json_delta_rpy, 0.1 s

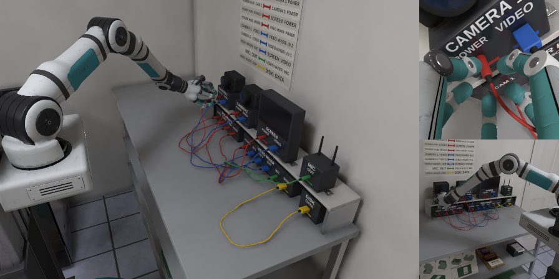R 741 451 153, 88 -4 -48, -48 0 -88, 36, tips 0 -26 147, 26 -8 147, 16 22 147, -15 21 147, -26 -8 147. Base. Camera 207 -767 755, 33 78 -53, 92 -39 0

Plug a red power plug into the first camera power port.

{"arm": {"position": {"x": -2.2, "y": -0.1, "z": 1.9}, "grip": 0.29, "thumb": {"thumb_x": 0.0, "thumb_y": -3.0, "thumb_z": 0.0}, "index": {"index_x": 2.3, "index_y": -0.6, "index_z": 0.0}, "middle": {"middle_x": 1.8, "middle_y": 2.7, "middle_z": 0.0}, "ring": {"ring_x": -3.0, "ring_y": 3.0, "ring_z": 0.0}, "little": {"little_x": -3.7, "little_y": -0.7, "little_z": -0.8}}}
